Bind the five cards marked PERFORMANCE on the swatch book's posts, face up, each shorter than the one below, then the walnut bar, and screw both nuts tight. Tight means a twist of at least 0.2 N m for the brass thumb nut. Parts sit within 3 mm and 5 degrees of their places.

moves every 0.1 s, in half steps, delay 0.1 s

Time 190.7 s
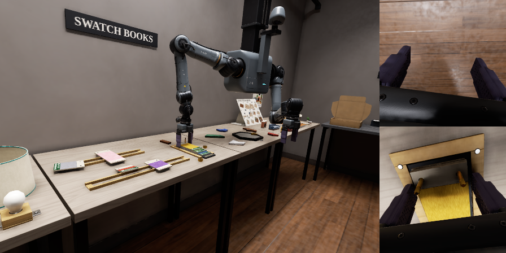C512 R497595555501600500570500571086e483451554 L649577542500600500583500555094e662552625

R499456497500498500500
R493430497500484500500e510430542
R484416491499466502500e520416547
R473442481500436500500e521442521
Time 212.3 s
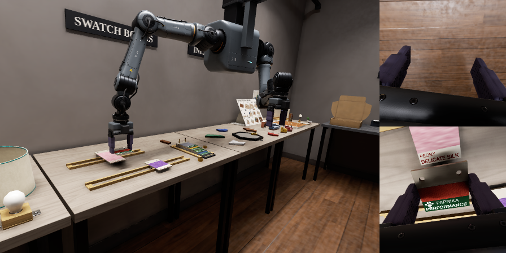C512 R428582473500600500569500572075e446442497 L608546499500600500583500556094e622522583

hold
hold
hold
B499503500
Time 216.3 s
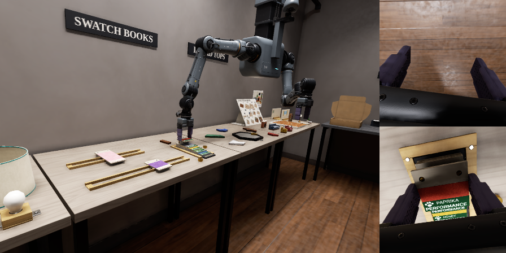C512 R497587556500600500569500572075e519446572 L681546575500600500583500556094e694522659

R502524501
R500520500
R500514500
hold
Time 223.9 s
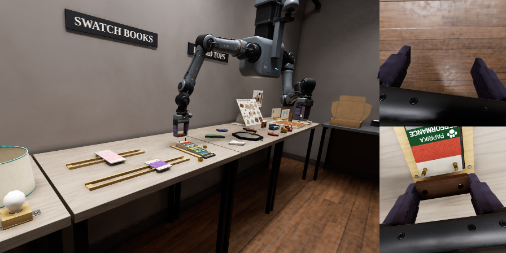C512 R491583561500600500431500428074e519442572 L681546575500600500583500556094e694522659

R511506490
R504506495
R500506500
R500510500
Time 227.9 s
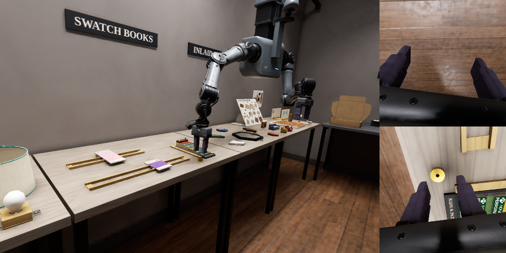C512 R520588502500600500427500568042e538472559 L681546575500600500583500556094e694522659

R500502496500502500500
R498500499
hold
R500506500
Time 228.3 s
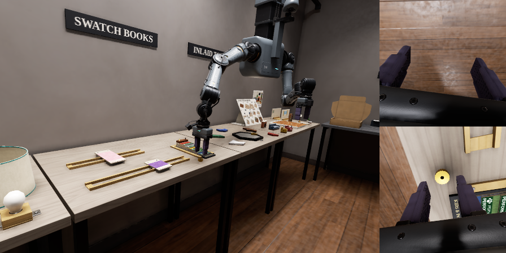C512 R520588502500600500428500569042e539473559 L681546575500600500583500556094e694522659

R498524499
R501538498
R503536499
R499530502e548538491
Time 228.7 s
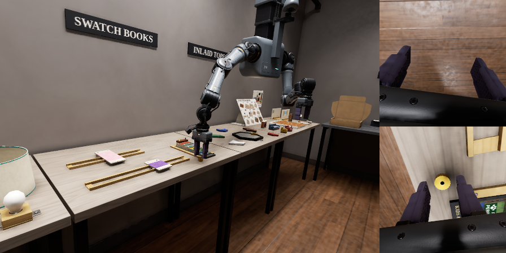C512 R520594501500600500428500569042e547480557 L681546575500600500583500556094e694522659

R496526500e549538494
R501520498e543534498
hold
R499502497
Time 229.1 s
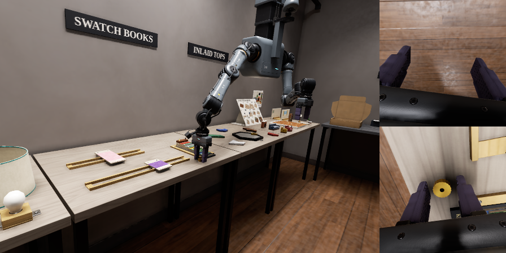C512 R520598502500600500428500569042e555486556 L681547575500600500583500556094e694522659

hold
hold
R502500501500500500471
hold
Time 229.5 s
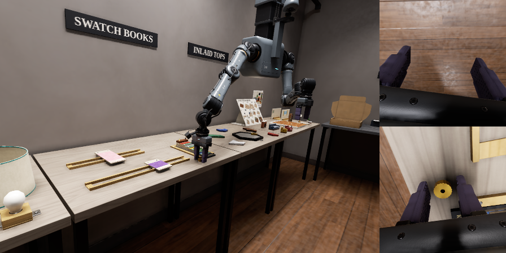C512 R520598501500600500428500569042e556487556 L681546575500600500583500556094e694522659

hold
hold
hold
hold
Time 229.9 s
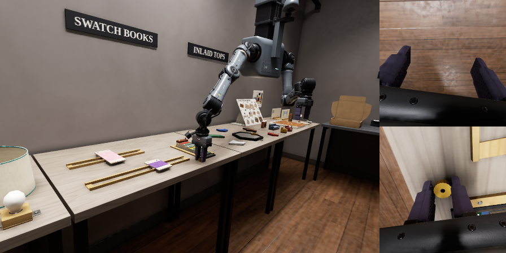C512 R520598501500600500428500569024e555487556 L681546575500600500583500556094e694522659

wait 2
R498496499
R499482502
R499468502e456468504
R497452503e425458519
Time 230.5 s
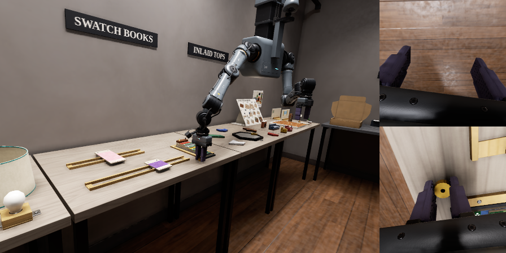C512 R520596502500600499428500569024e551483556 L681546575500600500583500556094e694522659

R498438504502496501500
R496426500500492500500
R484426515501476498500
R463428543501442498500
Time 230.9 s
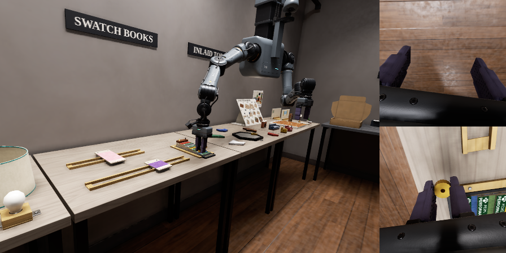C512 R519584502499600500426499567024e536473561 L681546575500600500583500556094e694522659

R445436567500414500500
R439448580501402498500
R439454585503398497500
R437456586503398499500
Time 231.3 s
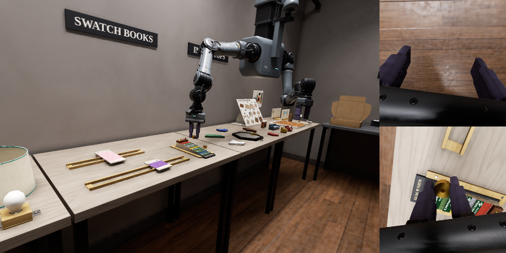C512 R508570515499600499401499515024e523447568 L681546575500600500583500556094e694522659

R433454584501398498500
R432454581501398498500
R434454582501398498500
R434456582501398498500
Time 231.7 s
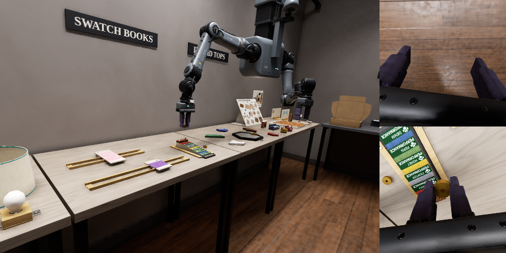C512 R494560533499600500420499440024e525427567 L681546575500600500583500556094e694522659

R435456580500398500500
R436456578500396500500
R437456577500398500500
R439458576501404498500
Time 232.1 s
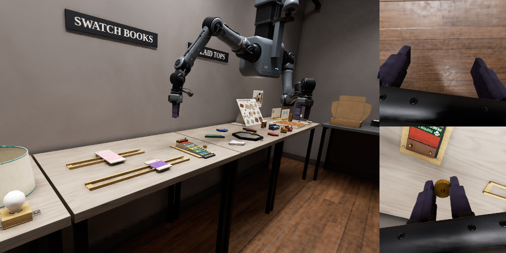C512 R478549553499600500496500400024e528420566 L681546575500600500583500556094e694522659

R447464564501418498500
R464476545500442500500
R479486526500466500500
R491494511500484500500
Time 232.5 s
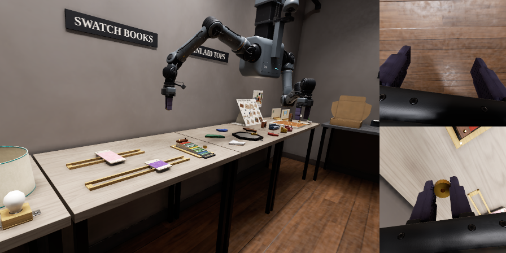C512 R469542565500600500545500411024e527422566 L681546575500600500583500556094e694522659

hold
hold
hold
B502502500
B511510500
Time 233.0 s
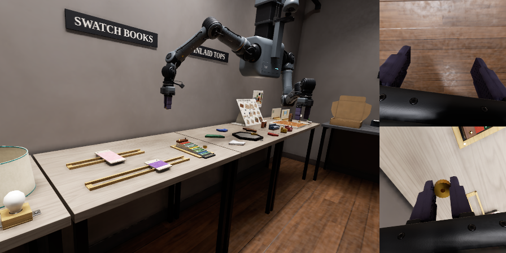C512 R468541567500600500552500414024e527422566 L681546575500600500583500556094e694522659

B522521500
B531530499
B535533499
B533531499
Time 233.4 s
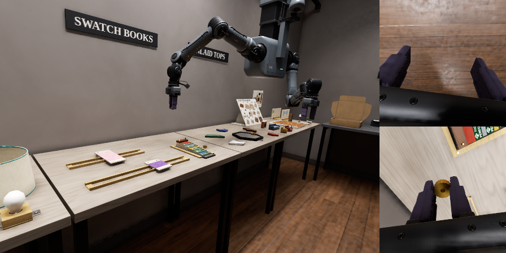C512 R479541564500600500552500414024e538422564 L692546573500600500583500556094e706522657

B525523500
B513512500
hold
hold
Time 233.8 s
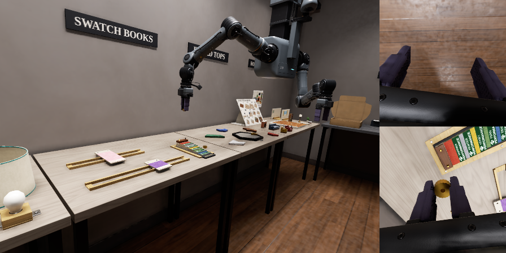C512 R495542561500600500551500414024e553422560 L708546569500600500583500556094e720522653

hold
hold
hold
hold
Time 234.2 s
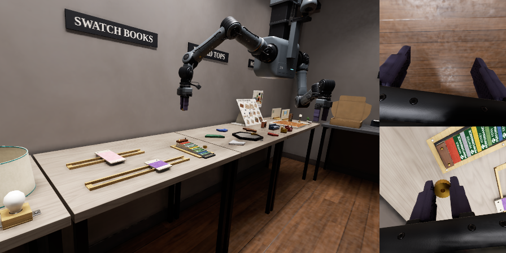C512 R493542561500600500551500414024e552422561 L707546569500600500583500556094e720522653

hold
hold
hold
R500508500e500508500 L500508500e500508500
R500520500e500520500 L500520500e500520500
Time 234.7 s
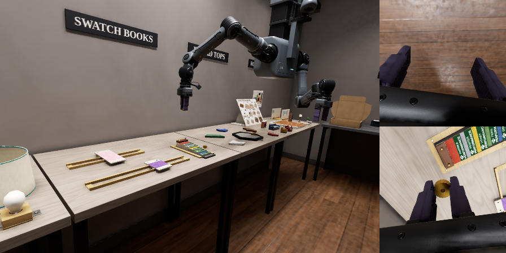C512 R493542561500600500551500414024e552423561 L707547569500600500583500556094e720522653

R500532500e500532500 L500532500e500532500
R500540500e500540500 L500540500e500538500
R500548500e497546501 L500550500e498542504
R500548500e497544501 L499548502e498542504
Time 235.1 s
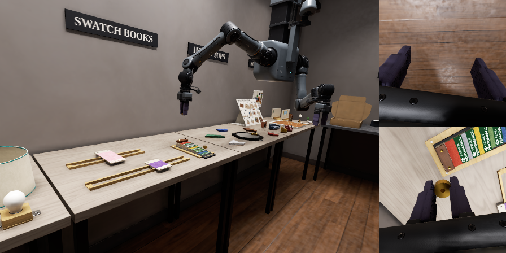C512 R494550561500600500551500414024e552429561 L707555569500600500583500556094e720528653

R500542500e500542500 L499542502e500540500
R500538500e500540500 L500538500e500540500
R500538500e500540500 L501540498e500540500
R500540500e500540500 L500542500e500540500
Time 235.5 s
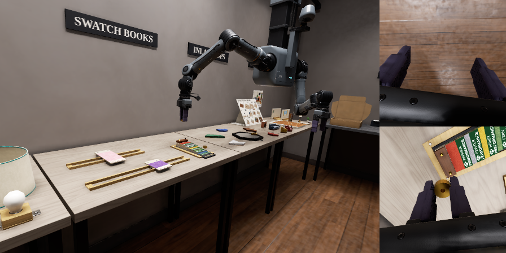C512 R494560561500600500551500414024e552439561 L707564569500600500583500556094e720537654

R498540499e500540500 L500540500e500540500
R498540499e500540500 L500540500e500540500
R500540500e500540500 L500540500e500540500
R500538500e500538500 L500538500e500540500
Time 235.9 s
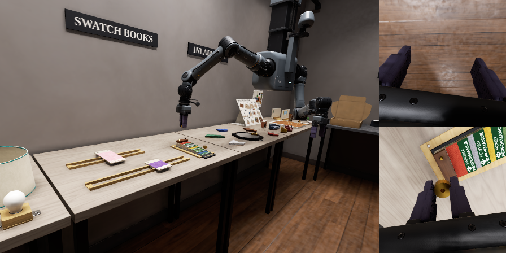C512 R493569561500600500551500414024e552448561 L707574569500600500583500556094e720546654

R500538500e500538500 L500538500e500540500
R500538500e500538500 L498538499e500540500
R500538500e500540500 L500538500e500540500
R500536500e503538499 L500536500e501540498
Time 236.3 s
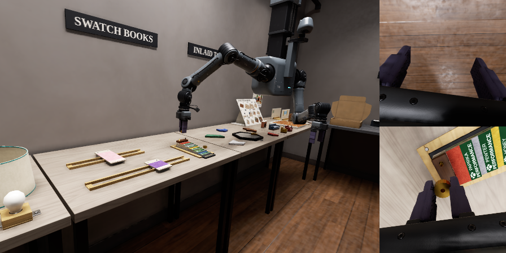C512 R493578561500600500551500414024e552459561 L707583569500600500583500556094e720557654

R500528500e505532498 L500528500e502540496
R500514500e503520499 L500516500e502526496
hold
hold
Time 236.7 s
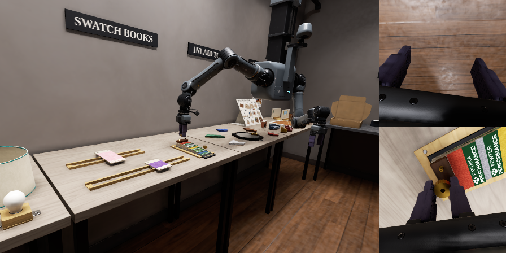C512 R493582561500600500551500414024e553463560 L707587569500600500583500556094e720563653

hold
hold
R500502500
R504502502
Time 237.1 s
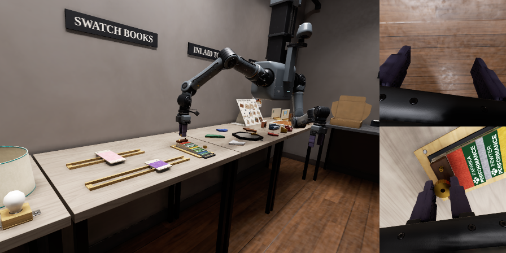C512 R494582561500600500551500414024e552463560 L707587569500600500583500556094e720563653

R515502507
R521504512
R523504513
R518504508
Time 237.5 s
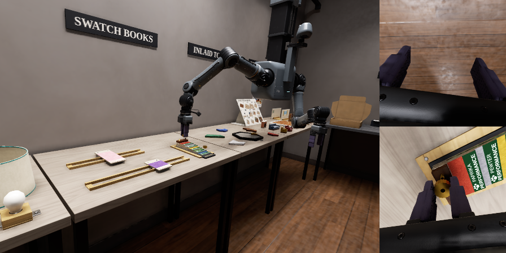C512 R498583563500600500551500414024e554462559 L707587569500600500583500556094e720563653

R507504503
R502506501
R500508500
R500510500
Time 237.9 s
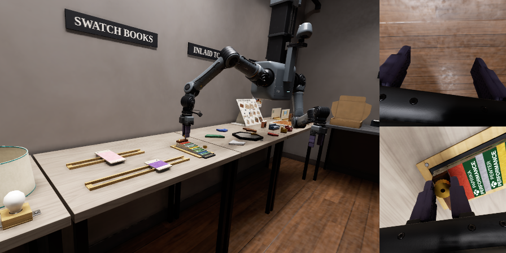C512 R499584564500600500551500414024e554461559 L707587569500600500583500556094e720563653

R500510500
R500508500
R500506500
R500506500
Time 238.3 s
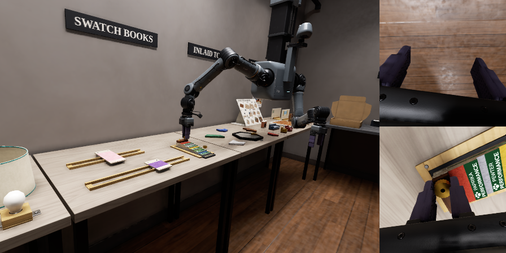C512 R499586564500600500551500414024e553463560 L707587569500600500583500556094e720563653

hold
hold
R501504498500546500500
R501504498500594500500
R500504500500608500500
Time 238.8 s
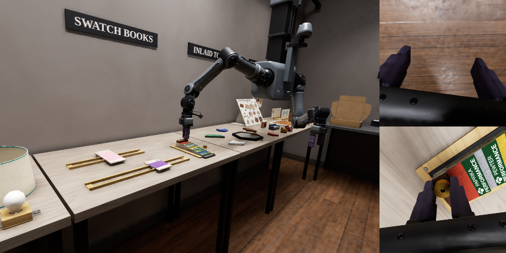C512 R499586564500600500519500402024e553462561 L707587569500600500583500556094e720563653

R500504500500610500500
R500504500500610500500
R500504500500610500500
R500504500500612500500
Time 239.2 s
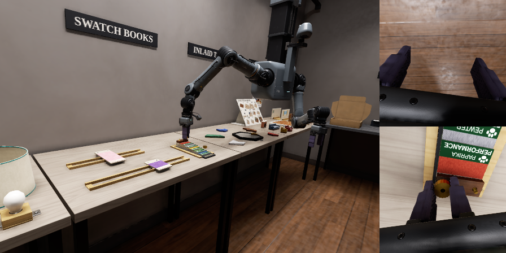C512 R499586564500600500441500420024e551459564 L707587569500600500583500556094e720563653

R500504500500612500500
R500504500500610500500
R501504503500610500500
R501504503500610500500
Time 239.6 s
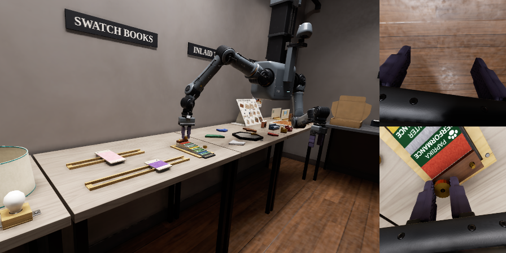C512 R498586563500600500400500490024e548457569 L707587569500600500583500556094e720563653

R502504501500612500500e484492530
R502504501500612500500
R502504501500610500500
R502504501500610500500
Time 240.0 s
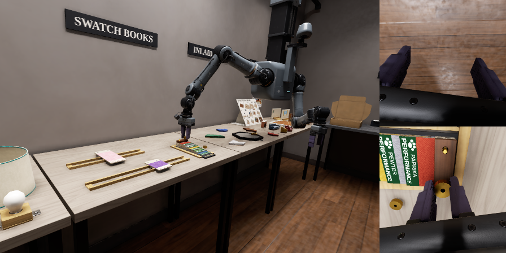C512 R498586564500600500420500560024e546455574 L707587569500600500583500556094e720563653

R504504502500610500500
R504504502500610500500
R504504502500612500500
R504504500500612500500
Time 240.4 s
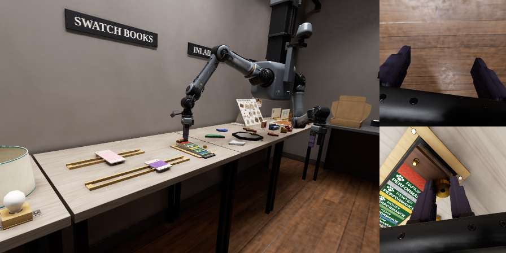C512 R498586564500600500491500600024e543454580 L707587569500600500583500556094e720563653

R503504499500610500500
R503504499500610500500
R503504499500610500500
R503504499500610500500
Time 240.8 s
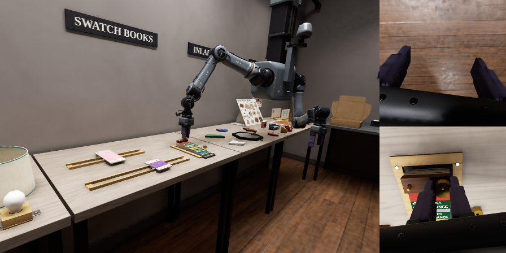C512 R498586564500600500568500573024e540455587 L707587569500600500583500556094e720563653

R503504499500610500500
R503504499500610500500
R501504498499610502500
R501504498499610502500
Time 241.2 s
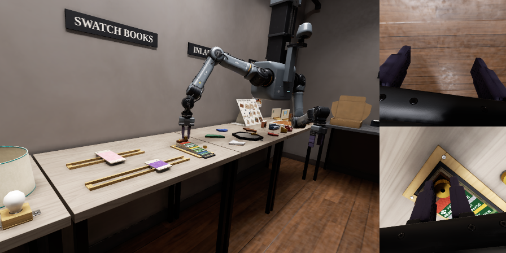C512 R498586564500600500600500499024e537457595 L707587569500600500583500556094e720563653

R501504498497610501500
R501504498497612501500
R501504498500610500500
R501504498500610500500
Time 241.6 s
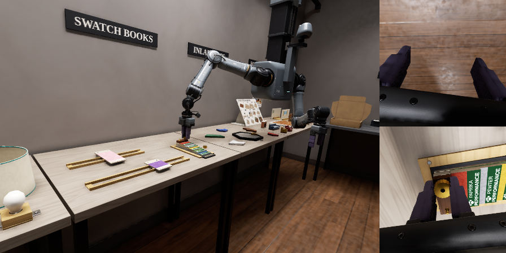C512 R499586564500600500558500418024e534463605 L707587569500600500583500556094e720563653

R501504498499602502510
R501504498500564500500
R500504500500524500500
hold
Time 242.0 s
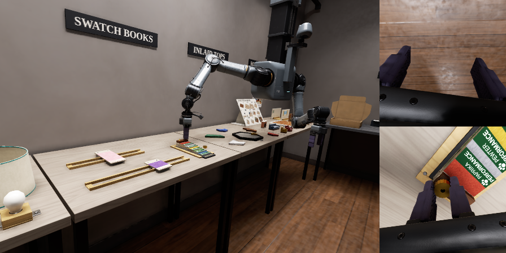C512 R499586564500600500513500401028e533466609 L707587569500600500583500556094e720563653

hold
hold
R500500500500492500500
R500500500500454500500
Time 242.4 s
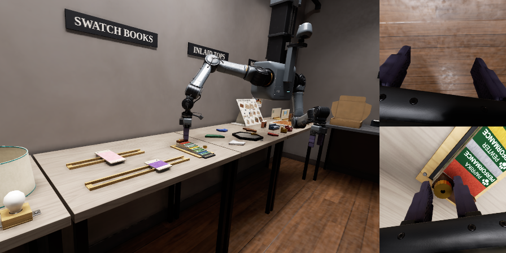C512 R499587564500600500513500401034e533467609 L707587569500600500583500556094e720563653

R500500500500412500500
R500500500500394500500
R500500500500392500500
R500500500500390500500
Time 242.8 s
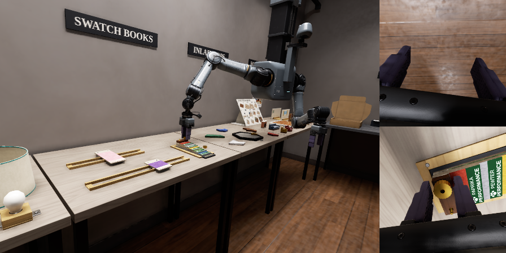C512 R499587564499600500577501437034e535461603 L707587569500600500583500556094e720563653

R500500500500390500500
R501500498501392498500
R501500498500392500500
R498500499500390500500
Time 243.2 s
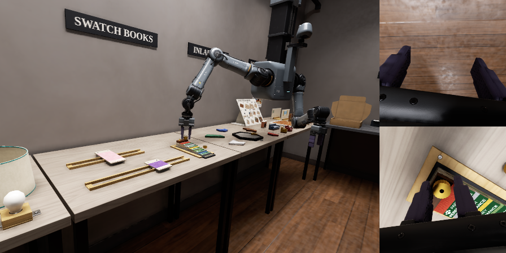C512 R499587564500600500599500515034e537457595 L707587569500600500583500556094e720563653

R499500502500390500500
R500500500500392500500
R500500500500392500500
R500500500500392500500
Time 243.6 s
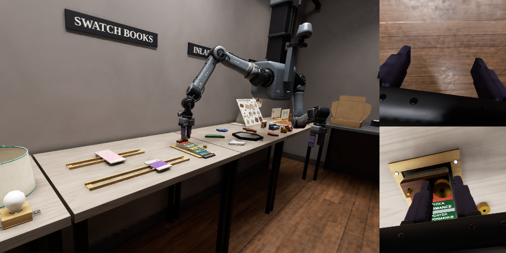C512 R499587564500600500563500578034e540455589 L707587569500600500583500556094e720563653

R500500500500392500500
R500500500500392500500
R500500500500392500500
R500502500500390500500
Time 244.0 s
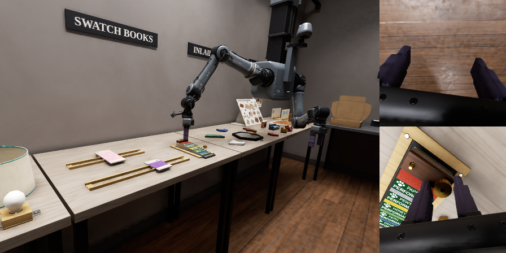C512 R499587564500600500485500599034e543455581 L707587569500600500583500556094e720563653

R500500500500390500500
R500500500500392500500
R500500500500392500500
R500500500500392500500
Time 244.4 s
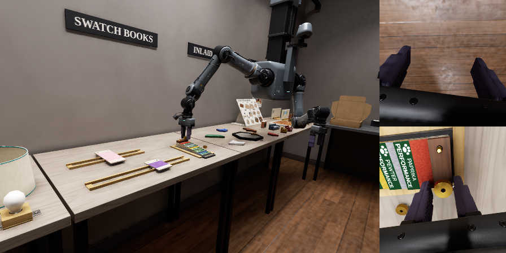C512 R499587564500600500416500555034e546456574 L707587569500600500583500556094e720563653

R500500500500392500500
R500500500500390500500
R500500500500390500500
R498500499500392500500
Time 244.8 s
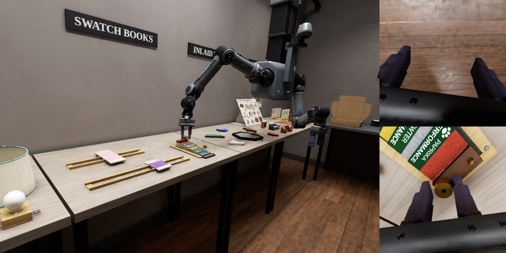C512 R499587564499600500407499464034e549458567 L707587569500600500583500556094e720563653

R498500499501392498500
R500500500501392498500
R502500501500392500500
R502500501500390500500
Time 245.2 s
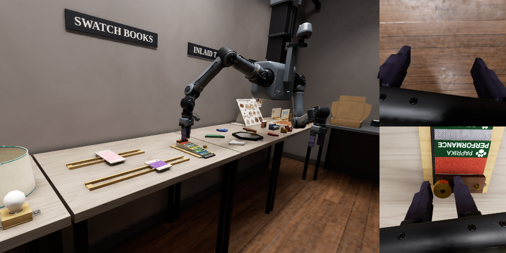C512 R498587564500600500454500411034e551460564 L707587569500600500583500556094e720563653

R500500500500390500500e504508491
R498500499500392500500
R500500500500400500500
R500500500500438500500
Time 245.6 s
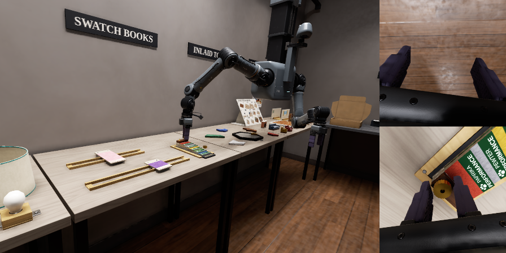C512 R499587564500600500543500410034e553463560 L707587569500600500583500556094e720563653

R500500500500478500500
hold
R500500500500500500479
hold
hold
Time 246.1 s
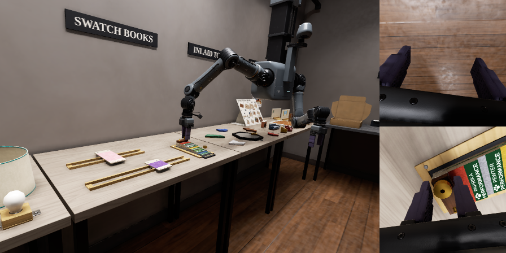C512 R499587564500600500552500414034e553463560 L707587569500600500583500556094e720563653

hold
hold
hold
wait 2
R500500500500548500500
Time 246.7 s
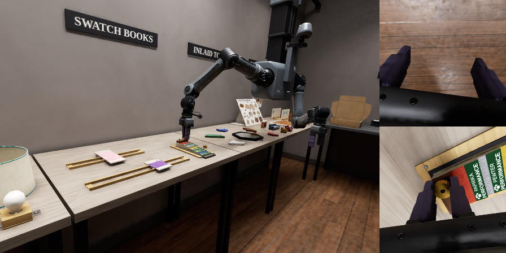C512 R499587564500600500552500414024e553463560 L707587569500600500583500556094e720563653

R500500500500594500500
R500500500500608500500
R500500500500608500500
R500500500500608500500
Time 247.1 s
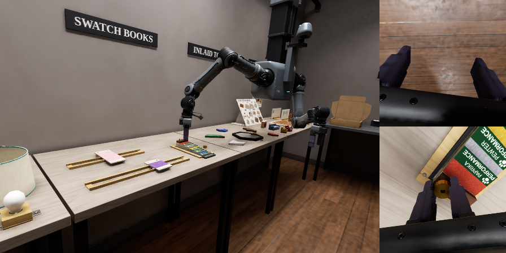C512 R499587564500600500488500401024e552461563 L707587569500600500583500556094e720563653

R500500500500610500500
R500500500500610500500
R499500502500608500500
R501500503500608500500
